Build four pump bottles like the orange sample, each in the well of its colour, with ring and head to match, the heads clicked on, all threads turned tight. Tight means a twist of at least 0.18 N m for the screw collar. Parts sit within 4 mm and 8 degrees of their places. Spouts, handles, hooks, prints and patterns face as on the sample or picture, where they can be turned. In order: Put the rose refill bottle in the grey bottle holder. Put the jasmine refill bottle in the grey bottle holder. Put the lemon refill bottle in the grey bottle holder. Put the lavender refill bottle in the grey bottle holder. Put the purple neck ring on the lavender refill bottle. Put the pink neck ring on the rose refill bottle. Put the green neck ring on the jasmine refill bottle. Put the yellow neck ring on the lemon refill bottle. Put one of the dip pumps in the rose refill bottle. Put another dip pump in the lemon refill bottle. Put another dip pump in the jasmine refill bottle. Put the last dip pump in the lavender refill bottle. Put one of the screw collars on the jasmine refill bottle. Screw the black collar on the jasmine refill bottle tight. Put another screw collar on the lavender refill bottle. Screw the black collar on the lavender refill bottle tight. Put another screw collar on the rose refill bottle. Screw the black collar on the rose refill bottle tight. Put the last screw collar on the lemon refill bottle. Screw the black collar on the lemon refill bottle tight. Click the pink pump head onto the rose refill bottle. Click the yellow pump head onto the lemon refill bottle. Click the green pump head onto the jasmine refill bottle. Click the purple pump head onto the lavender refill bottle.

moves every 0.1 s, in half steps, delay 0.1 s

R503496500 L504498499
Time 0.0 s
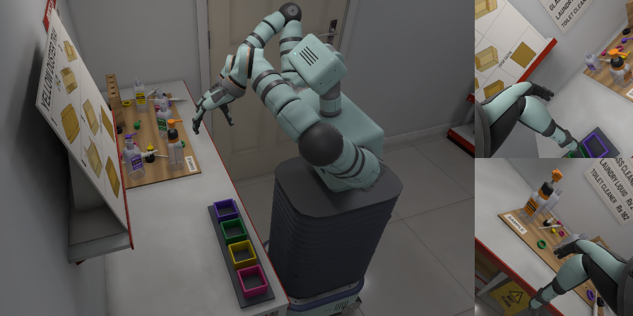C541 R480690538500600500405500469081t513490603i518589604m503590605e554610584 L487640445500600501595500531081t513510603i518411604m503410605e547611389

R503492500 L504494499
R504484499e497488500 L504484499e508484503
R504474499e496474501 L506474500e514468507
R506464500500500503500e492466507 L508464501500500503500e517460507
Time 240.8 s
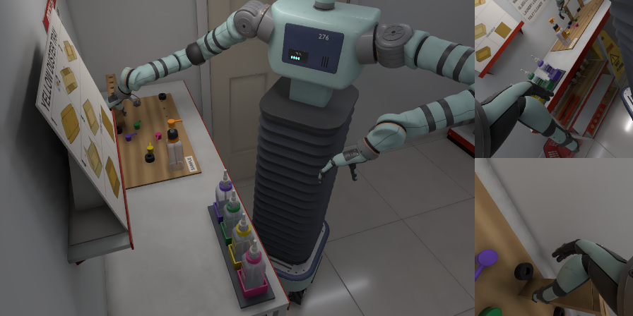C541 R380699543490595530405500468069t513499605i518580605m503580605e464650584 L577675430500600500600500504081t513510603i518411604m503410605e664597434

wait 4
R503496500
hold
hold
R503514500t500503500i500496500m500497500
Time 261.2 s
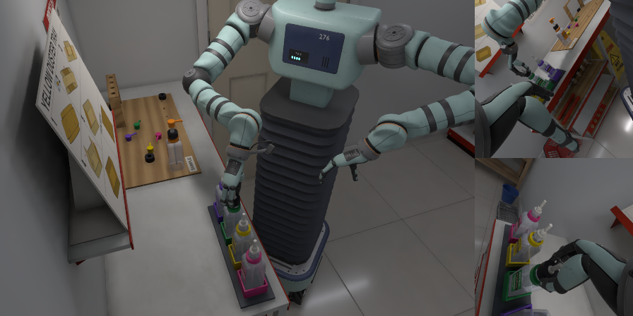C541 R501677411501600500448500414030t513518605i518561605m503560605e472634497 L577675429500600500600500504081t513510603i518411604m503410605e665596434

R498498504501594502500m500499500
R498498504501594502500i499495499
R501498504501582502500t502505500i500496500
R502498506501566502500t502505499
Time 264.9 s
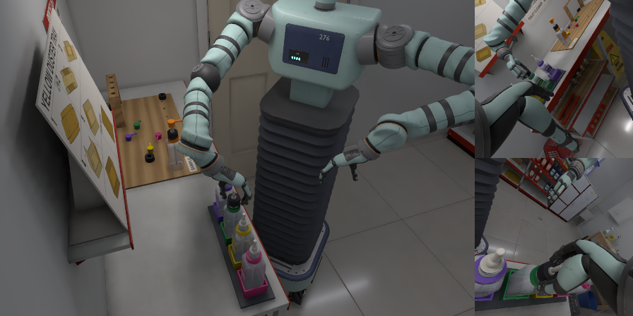C541 R502676411500600499597499474041t513512605i517566606m504566605e480626487 L577675430500600500600500503081t513510603i518411604m503410605e665596434

Rt500506500i500495500m500495500
R500498503500502500500
R500498503i500495500m500495500
R500498503500502500500t500506499m500498500
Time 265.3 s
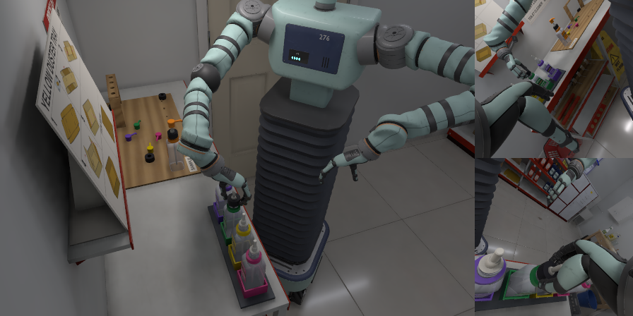C541 R502677411500600500596500473033t513517605i517562606m504562605e480626487 L578675429500600500600500504081t513510603i518411604m503410605e665596434

R498498504500504500500t501514497i500492498m500496499
R498496504500510500500i500492498
R500496503500532500500t501510498m500497499
R500498503500556500500t501510498m500496499
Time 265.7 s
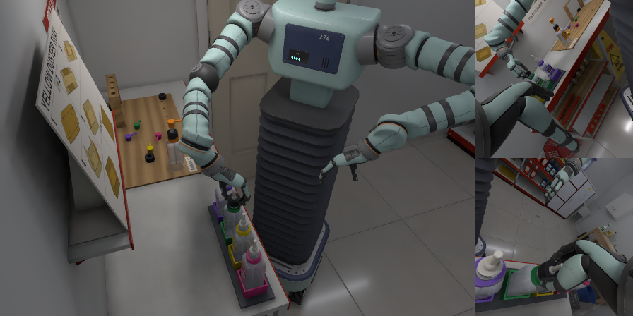C541 R502677411500600500594500466029t512519604i518561605m504561605e479627488 L578675429500600500600500504081t513510603i518411604m503410605e665596434

R498498504500576500500t501509498
R498496504500592500500i499494499m500497499
R498496504499594498500
R500498503499590498500t502509498
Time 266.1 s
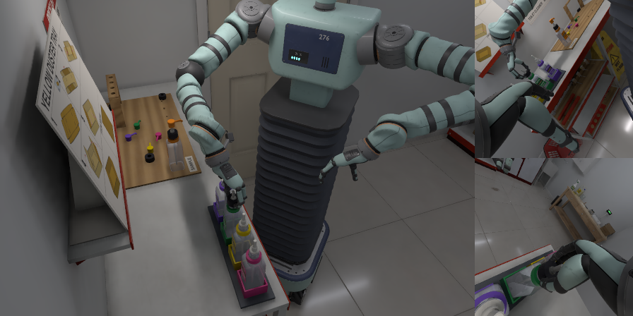C541 R501677411499600501557501418029t512519604i518561605m503560605e467629498 L577675430500600500600500504081t513510603i518411604m503410605e665596434

R500498503500588500500i500494499
R498498501500590500500t502508498
R498498501499596498500e530520482
R498496501498600501500
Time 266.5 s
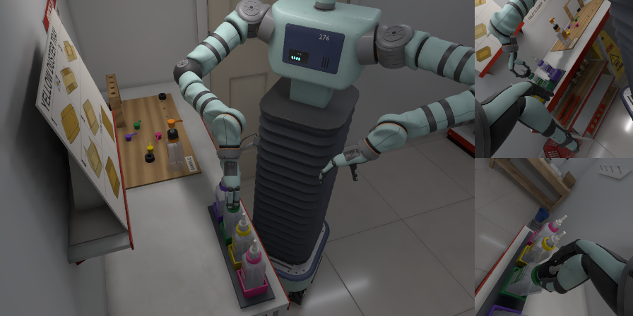C541 R501677411500600501492501400029t513519604i518561605m503560605e465628499 L578675429500600500600500504081t513510603i518411604m503410605e665597434

R498496501498602501500t502510498i499493498
R500496503500602500500t502512498i499492499
R498498504501602502500m500497499
R498498504501600502500t502513497m500496499
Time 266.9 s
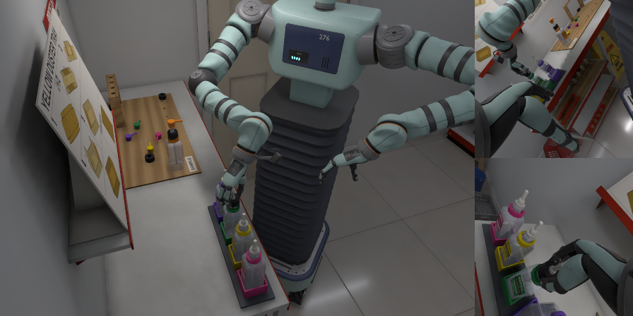C541 R501677411501600500424500434029t513519604i518560605m503560605e477633492 L577675429500600500600500504081t513510603i518411604m503410605e665597434

R501498504501590502500t502511497e589492459
R500498506501572502500t502509498i500494498m500498499
R500498506501542502500t502506499i500495499m500498500
Rt502506499i500496499
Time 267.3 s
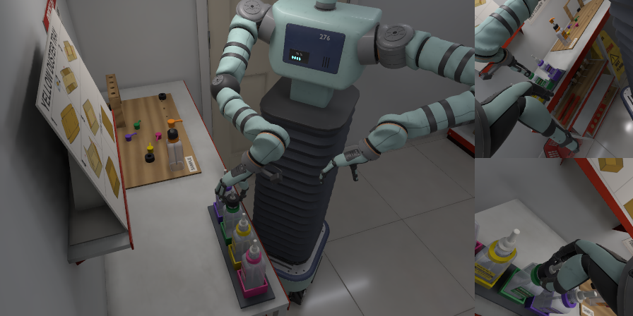C541 R501677411500600500401500489029t513519604i518561605m503560605e494633484 L578675429500600500600500503081t513510603i518411604m503410605e665596434

Rt502508499i499494499
hold
R500496506
hold
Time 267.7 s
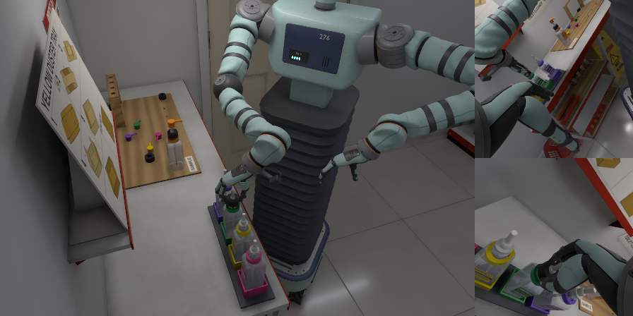C541 R501677411500600500400500492029t513519604i517561605m503560605e497632483 L577675429500600500600500503081t513510603i518411604m503410605e665596434

Rt501504499i500497499m500499499
Rt500500499i501500500m500499500
R498498504500498500500t500499500i500501500m500501500
R498496504500494500500t500498500i500502500m500502500
R498496504500480500500t500498500i499503500m500503500
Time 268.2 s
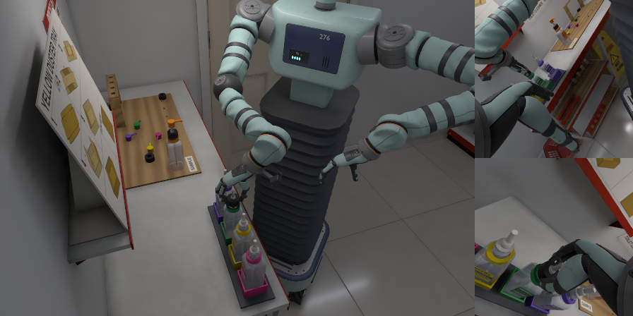C541 R501677411500600500400500491031t513517604i518561605m503561605e496632483 L578675429500600500600500504081t513510603i518411604m503410605e665596434

R500496503500458500500t500497500i500503500m500504500
R500496503500434500500t500496500i500503500m500504500
R498498504499416498500
R498498504500406497500e414490541
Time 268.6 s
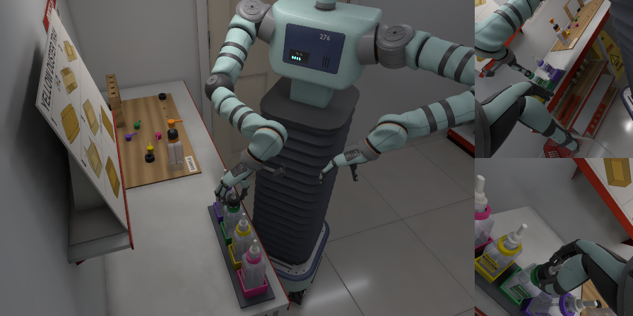C541 R501677411499600500408499461038t513514604i517565605m503565605e488634487 L578675429500600500600500503081t513510603i518411604m503410605e665596434

R497496503502402499500
R498496501500400500500
R501496502499400498500
R500496503500404497500
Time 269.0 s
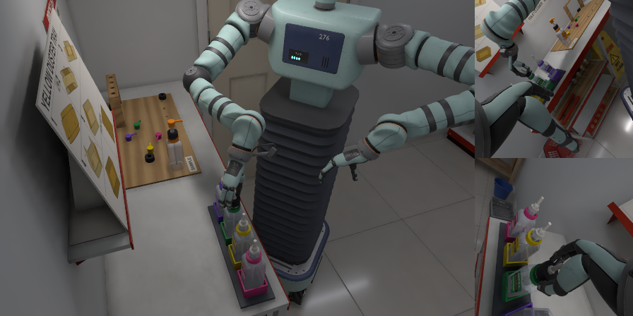C541 R501677411499600500459500409041t513513604i518566605m503566605e471632496 L577675429500600500600500504081t513510603i518411604m503410605e665596434

R500496503500406497500
R498496501500408497500
R498496501499412498500
R498494501499412498500
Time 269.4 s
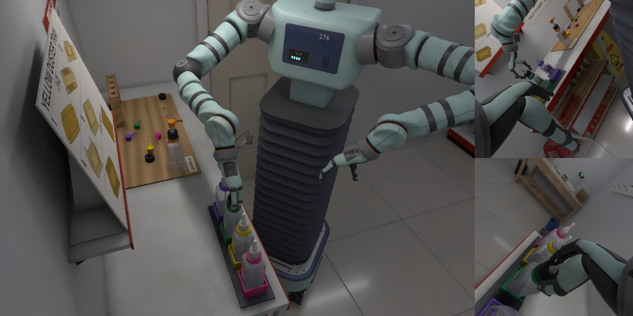C541 R501677411499600501530501405041t513513604i518566605m503566605e464628500 L577675429500600500600500504081t513510603i518411604m503410605e665596434

R498496501502408499500
R501496502499410498500
R503496500499420498500
R503496503500444500500
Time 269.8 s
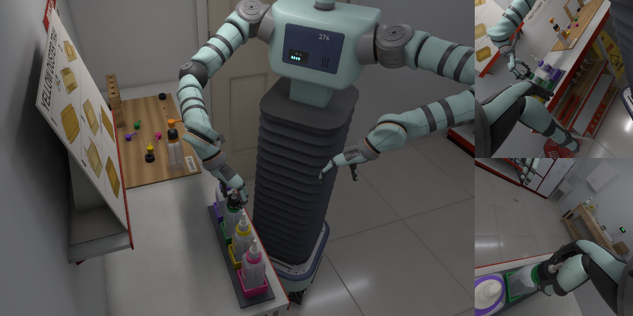C541 R501677411500600500584500446041t513513604i518566605m503566605e471628493 L577675429500600500600500504081t513510603i518411604m503410605e665596434

R502496506500474500500
hold
R498496504
hold
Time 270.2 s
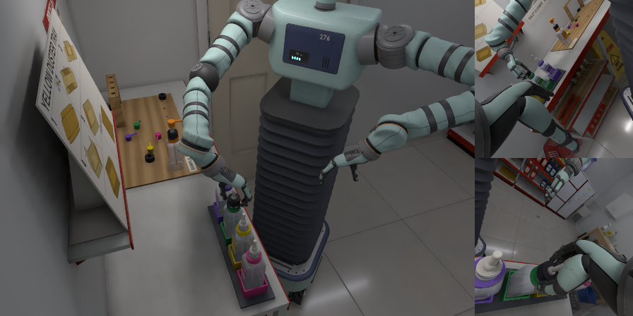C541 R502677411500600500595500469041t513513604i518566605m503566605e479626488 L578675429500600500600500504081t513510603i518411604m503410605e665596434

hold
Rt500506500i500495500m500495500
R500496503500502500500
Ri500495500m500495500
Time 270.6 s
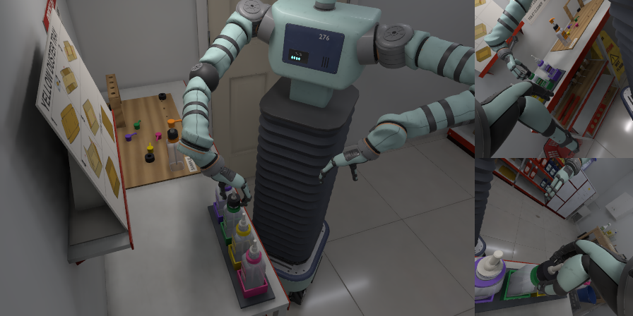C541 R502677411500600500595500469039t513513604i518565605m503565605e479626488 L577675429500600500600500504081t513510603i518411604m503410605e665596434

R500496506500502500500t500505500m500499500
R500496506500504500500t501517496i500490498m500496499
R498498504498510501500t501518495i500488497m500495498
R498498504498532501500t501511497i500491498m500497499
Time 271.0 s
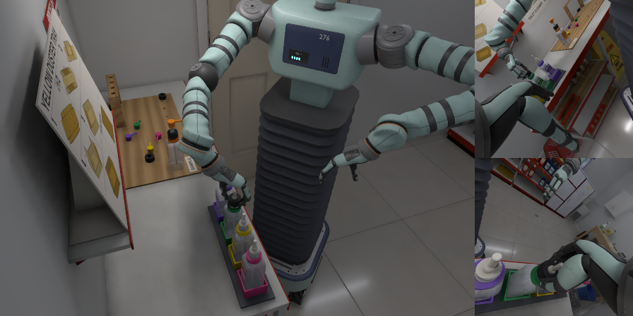C541 R502677411500600500594500467030t513519604i518562605m503561605e478626488 L578675429500600500600500504081t513510603i518411604m503410605e665596434

R498496504500556500500t501512497i499489498m501495499
R498498504500576500500t502513497
R498498504499590498500t503514497i499489498
R498496504499592498500
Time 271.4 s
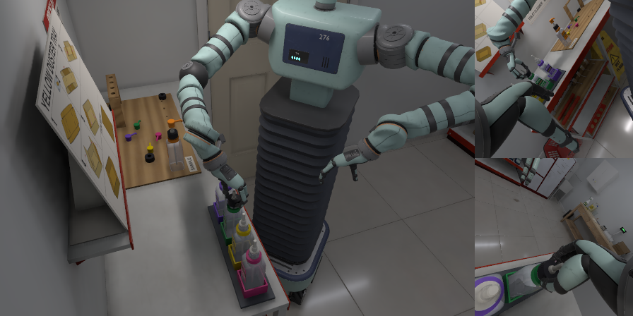C541 R501677411499600500574501433028t512519604i518561605m504560605e469628496 L577675429500600500600500504081t513510603i518411604m503410605e665596434

R500496503499588498500
R500498503500588500500t502511498i499492498m500497499
R500498503500592500500t502509499i499493499m500498500
R498498501500596500500t502507499i499494499m500499500
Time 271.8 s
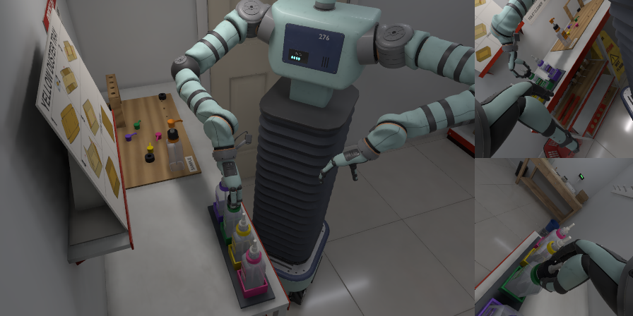C541 R501677411500600500515500401028t512519604i518561605m504560605e464626500 L577675429500600500600500504081t513510603i518411604m503410605e665596434

R498498501500600500500t502507499i500495499
R500498503498602501500t502505499i500496499
R497498503501604502500t502504499i500497499m500500499
R498496501501602502500t502503500
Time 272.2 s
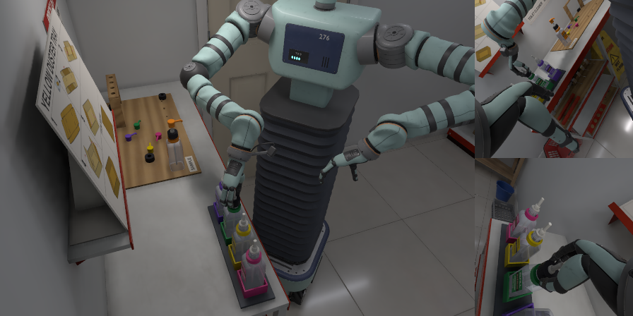C541 R501677411501600499443500418029t513519605i518561605m504560605e472629493 L577675429500600500600500504081t513510603i518411604m503410605e665596434

R500498503501600502500t502505499i499496499e591500452
R500498506501590502500t502509498i499494499m500498500
R501496507501574502500t502514497i499491499m500497500
R499498508501542502500t503517496i499489498m500495500
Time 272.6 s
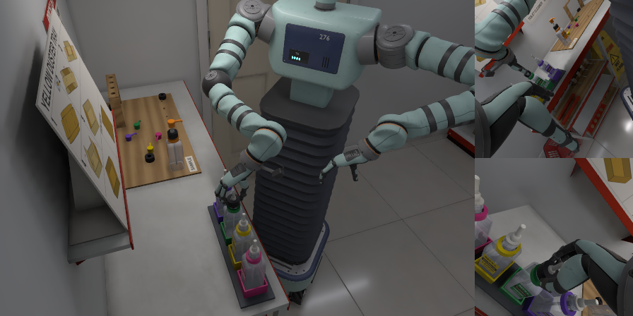C541 R501677411501600499402500478030t513518604i518561605m503560604e490630484 L578675429500600500600500504081t513510603i518411604m503410605e665596434

R498498507501514502500i499488497
Rt502514497i500490498m500496499
Rt502510498i500492498m500498499
Rt501505499i500496499m500500499
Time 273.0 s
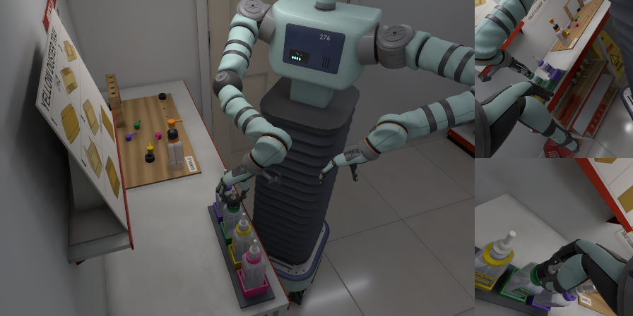C541 R501677411500600500400500497028t514519604i518561605m503559605e496629482 L578675429500600500600500503081t513510603i518411604m503410605e665596434

Rt501503500i499497500
Rt500501500i500499500m500499500
R500496503500498500500t500501500i500499500m500500501
R500496503500496500500t500499500i500501500m500501501
R498498504500490500500i500502500m500502500
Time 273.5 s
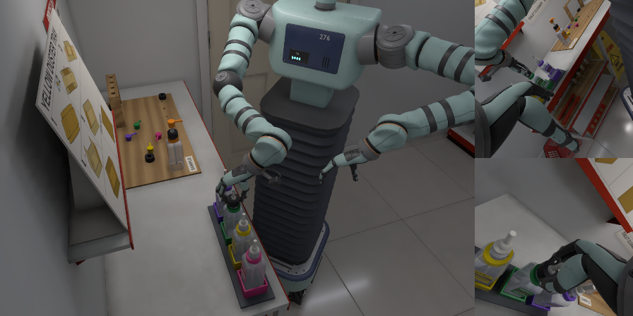C541 R501677411500600500400500496031t514518605i518562606m503560605e496629482 L578675429500600500600500504081t513510603i518411604m503410605e665596434

R498498504500470500500t500498500i500503500m500503500
R500496503500448500500t500495500i500505500m500506500
R498496504499426498500i500503500
R498498504500410497500t499497500m500503500e418496537
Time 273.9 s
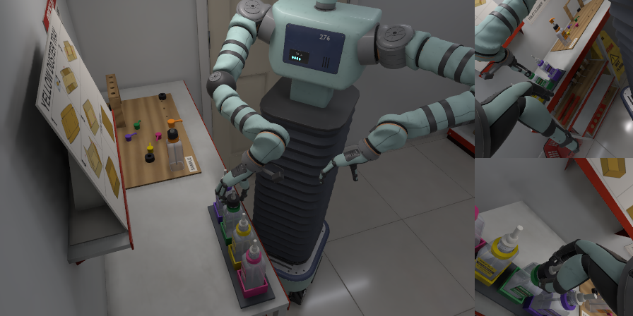C541 R501677411499600500404499473036t514516605i518565606m503563606e490630484 L578675429500600500600500504081t513510603i518411604m503410605e665596434

R498498504500406500500
R500496503500404500500
R501496502502402499500
R501496502500402497500
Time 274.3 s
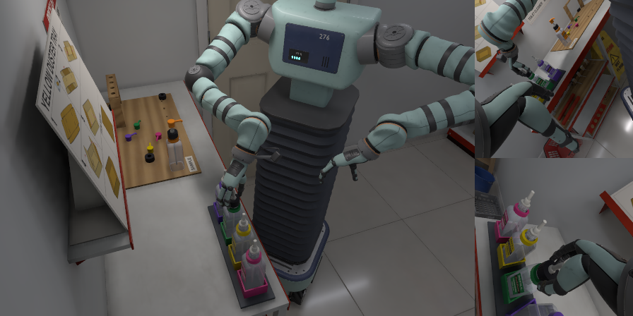C541 R501677411499600500444500417041t513513605i518566606m503566606e473629493 L577675429500600500600500503081t513510603i518411604m503410605e665596434

R498496501500406497500
R498496501500410497500
R498496501499414498500
R498496501499418498500
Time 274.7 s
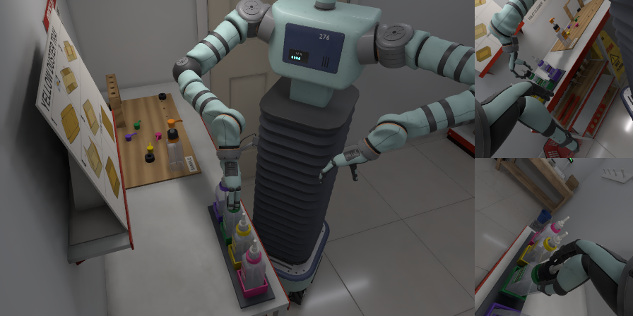C541 R502677411499600501514501401041t513513605i518566606m503566606e464626499 L577675429500600500600500504081t513510603i518411604m503410605e665596434

R498496501500416497500
R500496500500412497500
R501496502499418498500
R503496503499432498500
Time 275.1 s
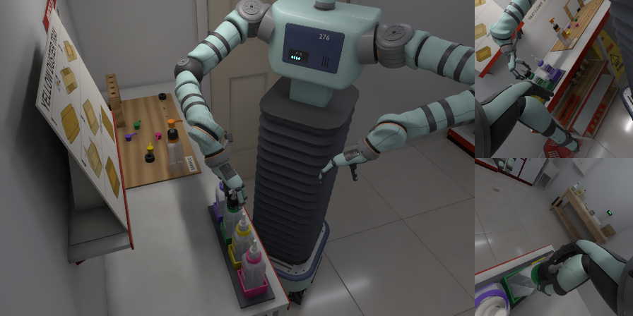C541 R501677411500600500571500430041t513513605i518566606m503566606e467627496 L577675429500600500600500504081t513510603i518411604m503410605e665596434

R503496503499460498500
R501496504
hold
hold
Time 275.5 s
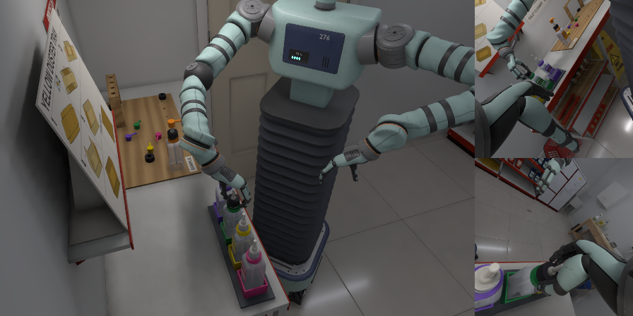C541 R502677411501600500590499456041t513513605i518566606m503566606e474627491 L578675429500600500600500503081t513510603i518411604m503410605e665596434

hold
hold
Rt500506500i500495500m500494500
R498498501
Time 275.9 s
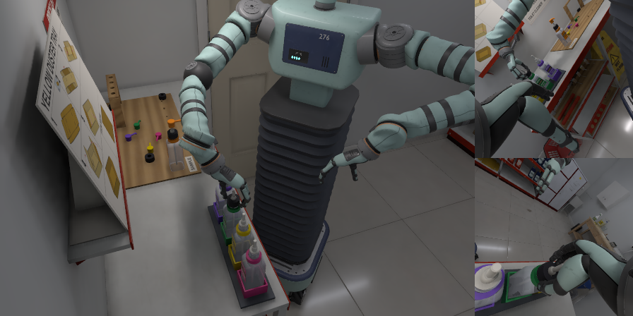C541 R502677411501600500590499456041t513513605i518566606m503566606e474627491 L577675429500600500600500504081t513510603i518411604m503410605e665596434

R497496503501502502500i500494500
Rt500506499i500496499m500498499
R498496504498504501500t501513497i499492498m501496498
R498498504497510500500t501517496i499490498m501495498
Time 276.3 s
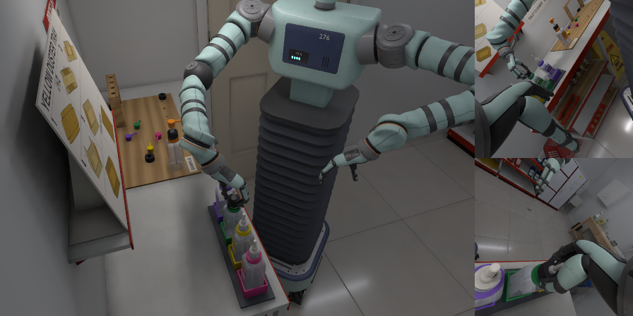C541 R501677411500600500589500455031t513518605i518561605m503561605e474626491 L578675429500600500600500504081t513510603i518411604m503410605e665596434

R498498504500530500500t501515496
R500496503500552500500m500495499
R497496503500570500500t502513497
R497498503500582500500t502511498i500492498
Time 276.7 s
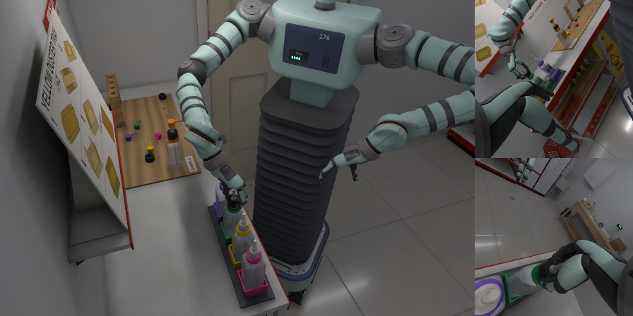C541 R501677411499600500572501431028t512520604i518560605m503561605e469627495 L577675429500600500600500504081t513510603i518411604m503410605e665596434

R498498504499582498500t502509498i500493498m500496499
R501496504499580498500t501508499i500495499m500497500
R501496502500582500500t501507499m500498500
R498498501500586500500t501506499i499496500
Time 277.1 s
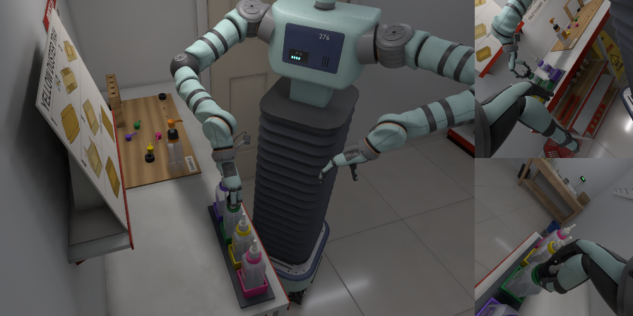C541 R501677411500600500518500402029t512519604i518560605m503560605e463624499 L577675430500600500600500504081t513510603i518411604m503410605e665596434

R498498501500592500500t501505499i499497499m500499499
R500498503500596500500t501504499
R497496503498598501500t502503500i500498500
R497496503500598503500t502505499e567506455
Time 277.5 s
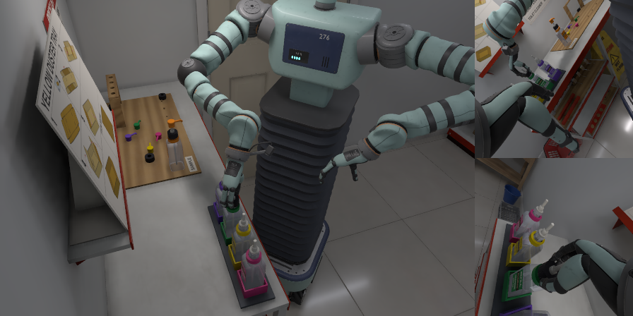C541 R501678411501600500450500413030t512518604i518560605m503560605e469626495 L577675429500600500600500504081t513510603i518411604m503410605e665596434

R500496503501598502500t502509498i500495499m500497499
R501498504501596502500t502512497i499492498m500496499
R500498506501584502500t502510498i499493498
R500498506501568502500
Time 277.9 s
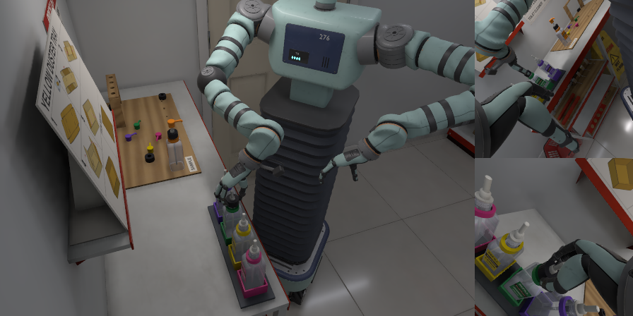C541 R501678411500600500405500468029t513519604i518560605m503560605e485627485 L578675429500600500600500504081t513510603i518411604m503410605e665596434

R500496506501540502500t501510498
R500496506500514500500
hold
hold
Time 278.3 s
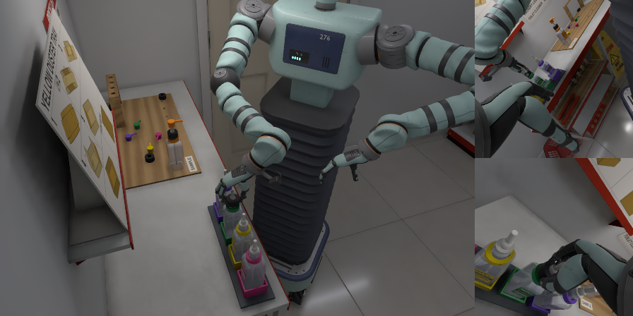C541 R501678411500600500400500493029t513519604i518560605m503560605e494627481 L578675429500600500600500503081t513510603i518411604m503410605e665596434

hold
hold
Rt501508499i500495499m501497500
R498496504500498500500t500503500i500498500m500499500
R498496504500496500500t500499500i500501500m500501500
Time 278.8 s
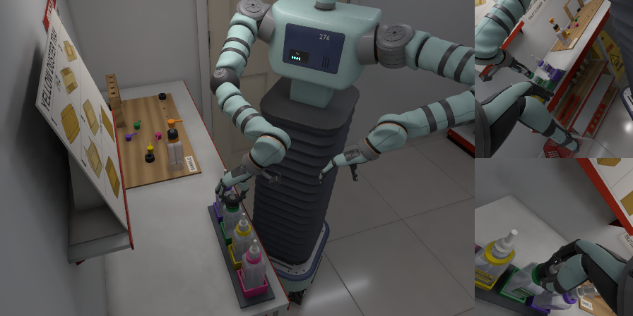C541 R501678411500600500400500493029t512519604i518560605m503560605e494627481 L578675429500600500600500504081t513510603i518411604m503410605e665596434

R498498504500490500500t500499500
R498496504500470500500t500498500i500502500m500502500e470500511
R500496503500448500500t500498500i500503500m500503500
R500498503500430500500t500496500i500504500m500504500
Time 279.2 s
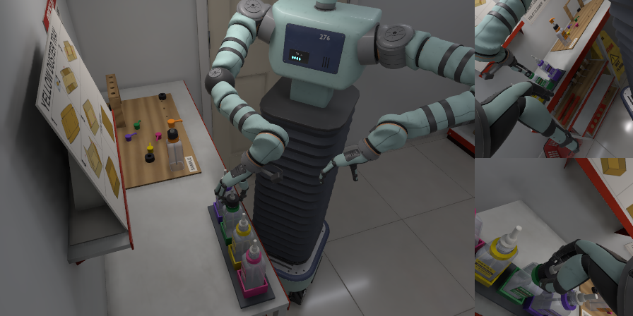C541 R501678411499600500403500476033t512517605i518562605m503562605e490627483 L578675429500600500600500503081t513510603i518411604m503410605e665596434

R498498504499416498500i500503500
R498496504500408497500e425490539
R500496503502406499500
R500496503500406500500
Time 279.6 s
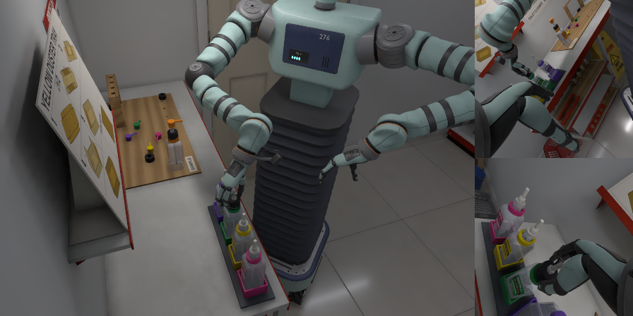C541 R501678411499600501438500422039t512513605i518565605m503565605e475627490 L577675429500600500600500504081t513510603i518411604m503410605e665596434

R500498503499406498500
R501496502500408497500m501501500
R498496501500412497500
R497496500500418497500t500499500i500501500
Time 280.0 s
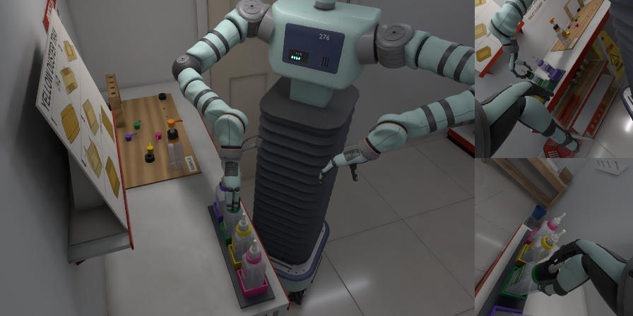C541 R501678411499600501505501400040t512513605i518565605m503566605e465624498 L577675429500600500600500504081t513510603i518411604m503410605e665596434

R498496501499422498500
R498496501499420498500
R500496503500418500500
R503496503499422498500
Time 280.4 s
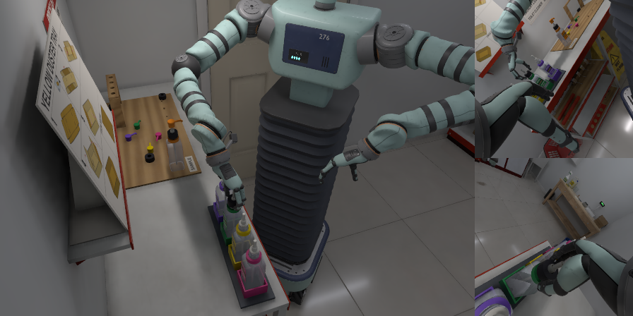C541 R501678411499600500562501421041t512513605i518566605m504566605e464624498 L577675429500600500600500504081t513510603i518411604m503410605e665596434

R503498503499434498500
R501498504500462500500
R500496503500488500500
hold
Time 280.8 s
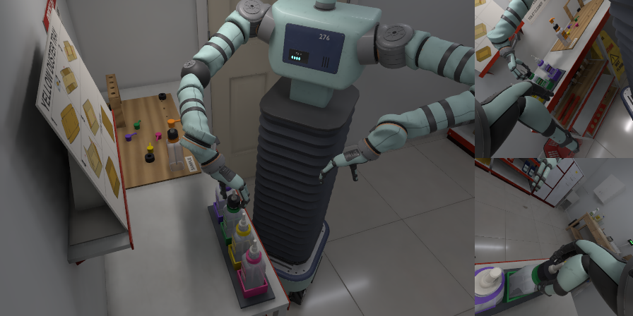C541 R501678411500600500587500451041t512512605i518566605m504566605e472626492 L578675429500600500600500504081t513510603i518411604m503410605e665596434

hold
hold
hold
Rt500505500i500495500m500495500
hold
